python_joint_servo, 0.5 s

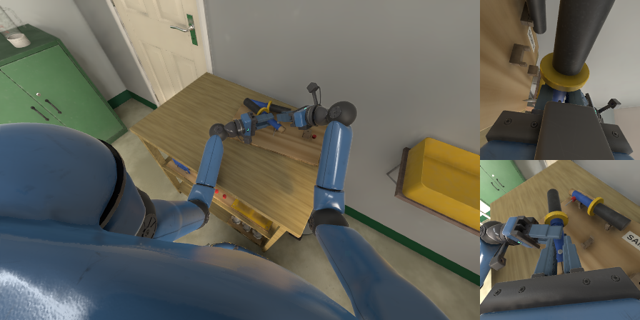R joints -15 35 94 41 -89 153, 639 86 958, 31 76 -57, 87 -47 -15, 16. L joints 11 13 96 79 -60 21, 653 135 912, 68 -73 1, -1 0 100, 25. Torso joints 524. Base. Camera 95 29 1438, 51 22 -83, 40 -92 0
right.servo_j([-0.263, 0.611, 1.649, 0.711, -1.549, 2.667])
right.gripper.move(0.016)
left.servo_j([0.194, 0.225, 1.674, 1.386, -1.049, 0.367])
left.gripper.move(0.025)
torso.move(0.524)
base.move(0.000, 0.000, 0.000)

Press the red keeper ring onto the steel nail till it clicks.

right.servo_j([-0.056, 0.659, 1.414, 0.917, -1.579, 2.273])
right.gripper.move(0.025)
left.servo_j([0.195, 0.225, 1.674, 1.386, -1.050, 0.366])
left.gripper.move(0.012)
